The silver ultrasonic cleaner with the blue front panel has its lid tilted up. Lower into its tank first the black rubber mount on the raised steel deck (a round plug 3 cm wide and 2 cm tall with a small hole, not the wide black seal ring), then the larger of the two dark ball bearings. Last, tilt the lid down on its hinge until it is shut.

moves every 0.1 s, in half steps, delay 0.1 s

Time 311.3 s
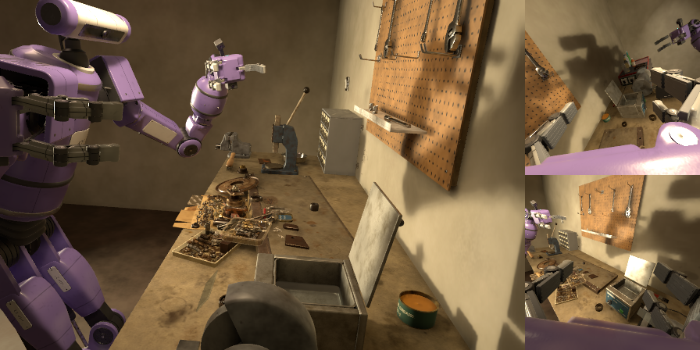C516 R447525386578507562561513422128e365587387 L488510534535507406408520467128e434579618

hold
R500506500 L502506501
R503518499e484508497 L503520499e493508516
R504534500501500503500e475518493 L504536500499500502500e491516529
R502544501e476530494 L502546501e494528528
R500548500e478536499 L500548500500500500500e494534524
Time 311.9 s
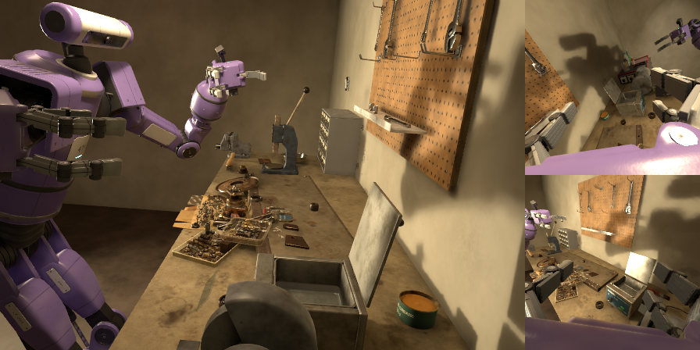C516 R447532386578508563561514422128e361591386 L489518534534507406407519467128e432583622

R500550500e482538501 L500550500e494536519
R498542499e489538500 L498542499e497534516
R498540499e492536499 L498540499e499534513
R500540500e490534498 L500540500e499534513
R500540500e492534499 L499538502e500534511
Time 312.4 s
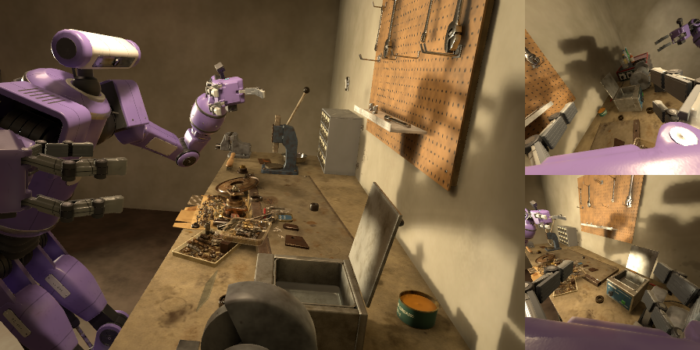C516 R447543386578508562561514422128e358599386 L489529534535508406407519467128e431591626

R499536502e494534499 L497534501e500532511
R499538502e493534501 L498536499e498532510
R498536499e494532499 L500536500e498530510
R498536499e494532499 L500536500e498530510
R500538500e491532500 L498538499e495530511
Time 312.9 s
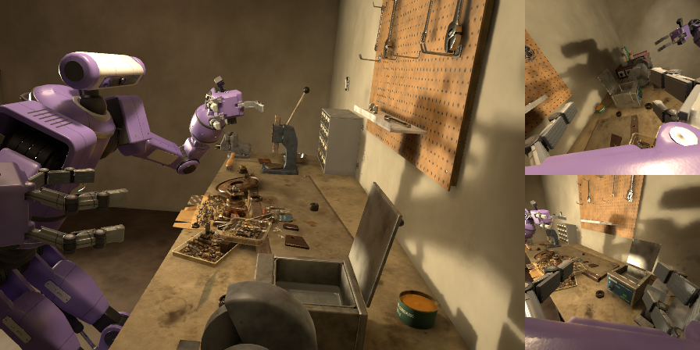C516 R447554386578508562561514422128e355611386 L488540534535508406407519467128e430602629

R500534500499500497500e491530500 L498534499e497526512
R498524499e493524497 L497522501499500497500e501518513
Re493510497 Le500504511
hold
R499498502
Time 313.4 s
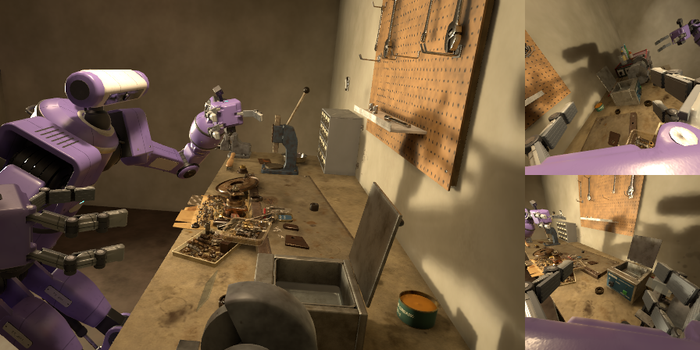C516 R447559386578507562561513422128e353615385 L488545534535507406408520467128e429605632

hold
hold
hold
Re521514503
Re547528504
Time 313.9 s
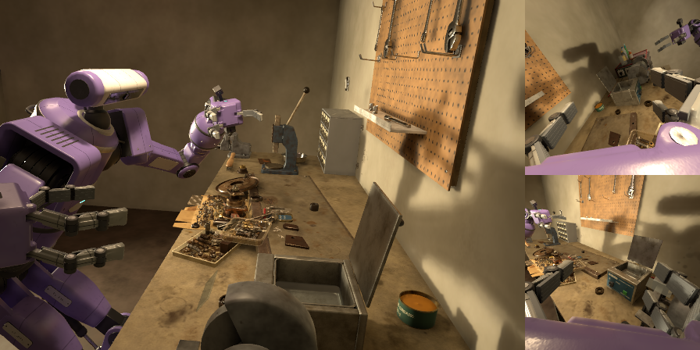C516 R447559386578507562561513422128e353615385 L488545534535507406408520467128e429605632

Re559534505
Re561532506
Re563528507
Re565524507
R502500501500500500460e567520506
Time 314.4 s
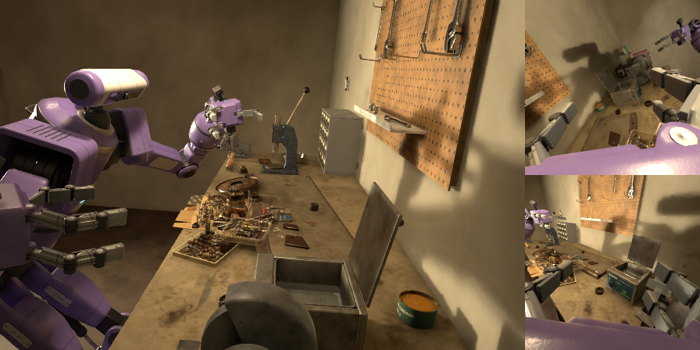C516 R447559386578507562561513422128e372624388 L488545534535507406408520467128e429605632

R509502515499500502460e549514507 L497500512501496503500
R521502536496498505460e523506504 L489500530504488506500
R532502561492498507500e510502502 L479500552504480511500
R541504578491500509460e509502500 L474502567504474515500
R550506589491500509460 L473502578506470516500
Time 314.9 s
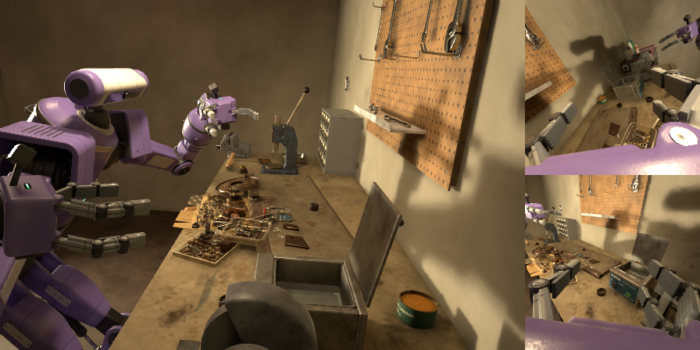C516 R452560395577512562561513422103e379626388 L485545542544511411411515457128e423604636

R554506595491500509470 L472502582506468516500
R553506596489500510500 L469500583507468519500
R553508596489500510500 L469502583507468519500
R555508597491500511500e529470480 L471502583508468517500
R555510597491500511500e537462477 L470502585505466518500
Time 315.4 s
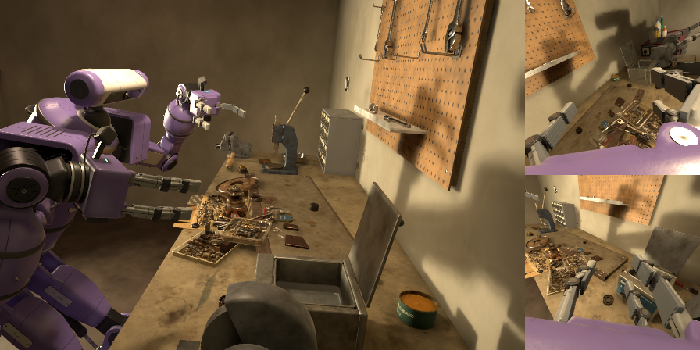C516 R468562424575527560560511421062e385621384 L475546567568526431428505431128e404601643

R553510596491500511500 L470502585505466518500
R553510596491500509500 L470502585507468519500
R553512596490500508500 L470500585507468519500
R553512596489500510500 L470500585507466519500
R553512596491500511500 L470502581507468519500
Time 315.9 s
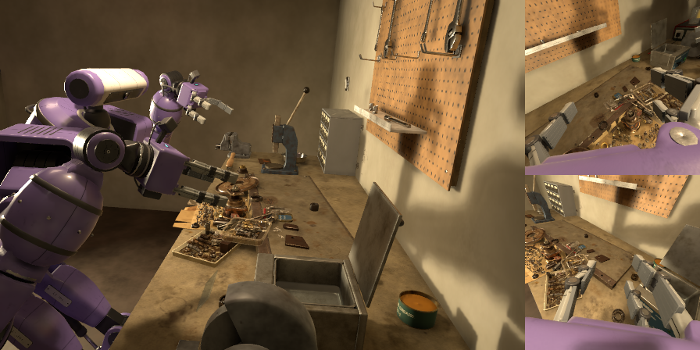C516 R481565448572539557559509420062e394608378 L468546588579539453449499414128e396598645

R554514595491500509500 L473502574506472516500
R549514586491500509500e570390492 L481502557505478513500
R541512574492500507500 L487500538503484508500
R538510566495500506500 L491500525502490505500
R538510561495500506500e589470532 L493500515503494503500
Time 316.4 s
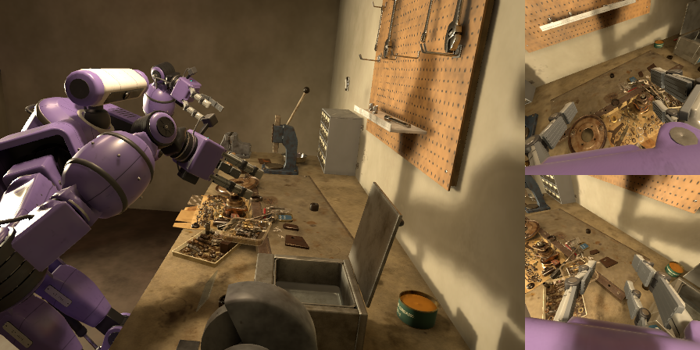C516 R494569471568550553558507419062e412579374 L462546603582550472469498405128e391593647

R539512564494500508500e613514551
R542514572494500508500e617520562
R547516581492500507500e616512574
R549518590490500508500
R551520596489500510500
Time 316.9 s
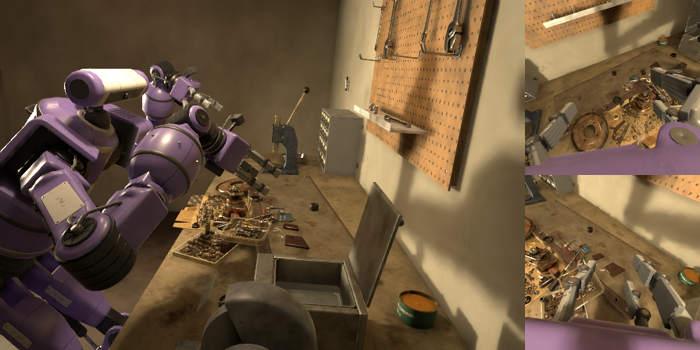C516 R506572491564559550558507419062e441577388 L461546604582551474471499404128e390592647

R552524594491500511500
R552526594491500509500
R553526592491500509500
R553526592491500509500 L500500500
R555530593491500509500
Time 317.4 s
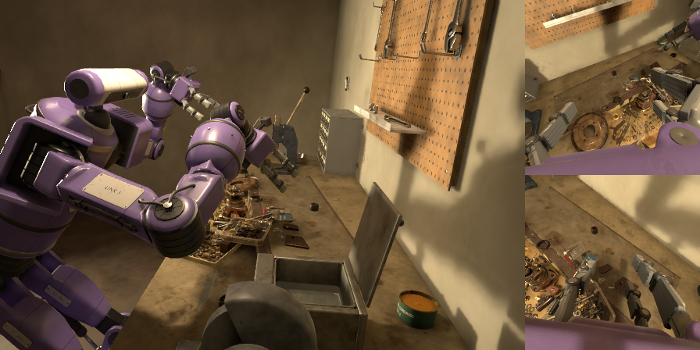C516 R520579517557569544557504418062e466577416 L461546604582551474471499404128e390592647

R553532592491500509500
R553532592491500509500
R552534589491500509500
R554536590491500509500
R554536590491500509500
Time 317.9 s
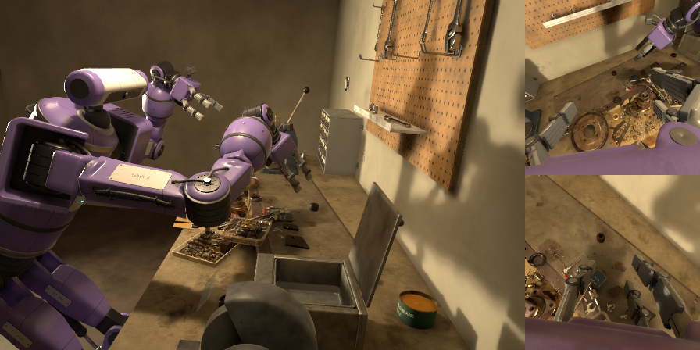C516 R535589545549579536558502418062e478573450 L461546604582551474471499404128e390592647

R552536589491502509500
R548536583492502507500
R544534573493500506500
R534526555496500505500
R525518538498500504500
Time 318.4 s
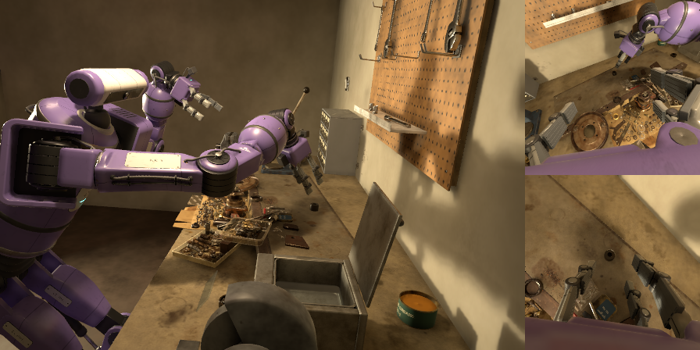C516 R546597565542585530558500418062e478568475 L461546604582551474471499404128e390592647

R514508517
R505504502
hold
R503502499500502500500
R502500501
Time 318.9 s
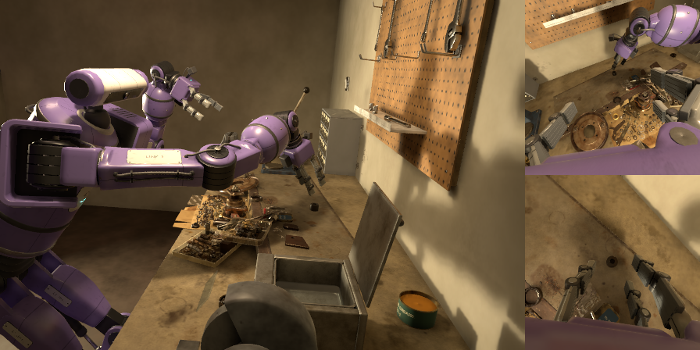C516 R548599569542586529557500418062e476566484 L461546604582551474470499404128e390592647

R500500500500500500500
R503502499
R509516504
R515532511
R521546516
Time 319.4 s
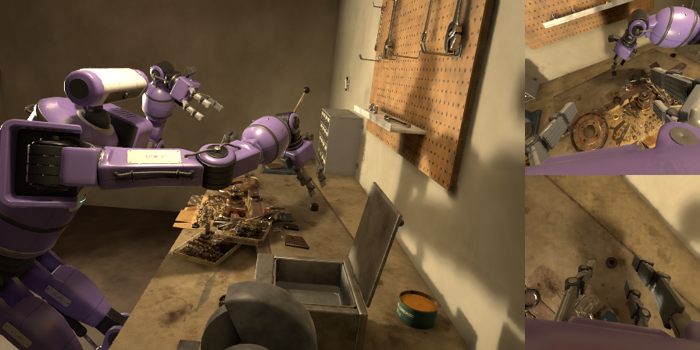C516 R550602570541586529557500418062e476567486 L461546604582551474470499404128e390592647

R525552518
R524550515
R520544514
R517534512
R511524509
